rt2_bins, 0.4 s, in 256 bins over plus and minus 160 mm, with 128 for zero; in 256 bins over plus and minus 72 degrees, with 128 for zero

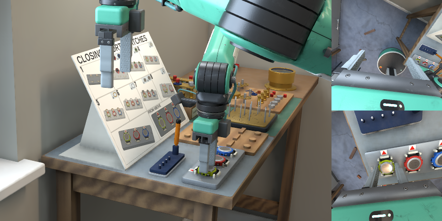R 481 -55 38, 0 0 -100, -21 -98 0, 41. L 629 217 309, 0 0 -100, 0 -100 0, 110. Base. Camera 373 1141 545, 17 -94 -30, -98 -19 4

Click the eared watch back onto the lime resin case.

0 128 128 134 128 128 128 158 128 128 128 128 128 128 0 128 128 128
